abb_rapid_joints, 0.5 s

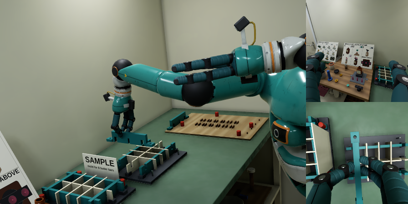R joints 126 -2 99 94 85 86 -105, 546 -403 965, 10 -19 -98, -78 -63 5, 6, tips 0 -12 144, 12 11 146, -12 11 146. L joints 73 76 2 133 -119 64 -50, 512 170 1260, 86 -50 -7, -51 -86 -8, 126, tips 0 75 145, 12 -74 147, -12 -74 147. Torso joints 402. Base. Camera 789 851 1394, -27 -93 -25, -94 31 -11
T_ROB_R: MoveAbsJ [126.4,-2.3,99.3,93.7,84.8,86.4,-104.8], vmax, fine, tool0;
T_ROB_R: g_MoveTo 5.8;
T_ROB_R: Set_thumb [0.0,-11.7,144.2];
T_ROB_R: Set_index [11.5,11.2,146.0];
T_ROB_R: Set_middle [-11.5,11.2,146.1];
T_ROB_L: MoveAbsJ [73.1,75.8,1.9,133.5,-118.7,63.6,-50.3], vmax, fine, tool0;
T_ROB_L: g_MoveTo 126.1;
T_ROB_L: Set_thumb [0.0,75.1,145.4];
T_ROB_L: Set_index [11.5,-74.1,146.5];
T_ROB_L: Set_middle [-11.5,-74.1,146.5];
Set_torso [402.5];
Set_base [0.0,0.0,0.0];

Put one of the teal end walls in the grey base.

T_ROB_R: MoveAbsJ [121.8,-4.6,103.4,94.5,90.1,81.1,-104.7], vmax, fine, tool0;
T_ROB_R: g_MoveTo 0.0;
T_ROB_R: Set_thumb [0.0,11.0,132.4];
T_ROB_R: Set_index [11.5,-7.8,137.0];
T_ROB_R: Set_middle [-11.5,-7.5,137.3];
T_ROB_L: MoveAbsJ [73.0,75.8,1.9,133.5,-118.7,63.5,-50.4], vmax, fine, tool0;
